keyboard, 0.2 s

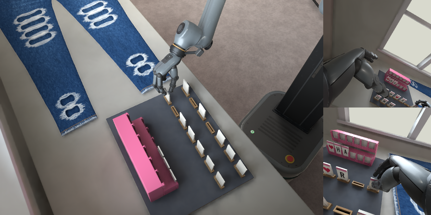R -11 859 581, 5 90 -44, -91 -14 -39, 12, tips 17 32 124, 25 61 125, 6 61 125, -13 40 66. L 392 548 209, -78 47 42, 48 0 88, 96, tips 17 13 122, 29 -106 124, 6 -107 125, -18 -107 121. Camera 946, -3 86 51, 100 4 0

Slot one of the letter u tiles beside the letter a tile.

R> f8 x9 thumb 0 4 0 index 0 -4 0 middle 0 -3 0
